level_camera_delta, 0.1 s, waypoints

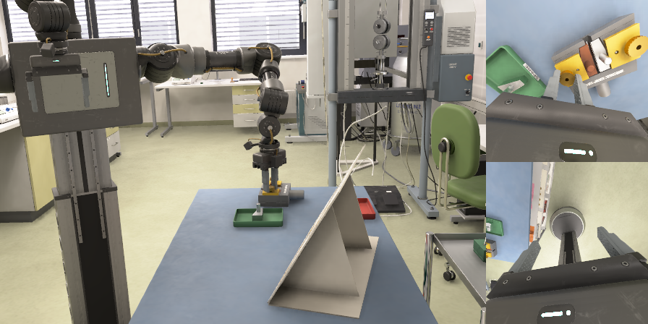R -455 149 1216, 0 100 0, -91 0 -42, 110. L 71 496 1577, 0 100 0, 76 0 65, 26. Base. Camera 562, -1 25 97, 100 4 0

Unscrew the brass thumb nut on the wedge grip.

R500500500 L500501500500501500510 B501500500
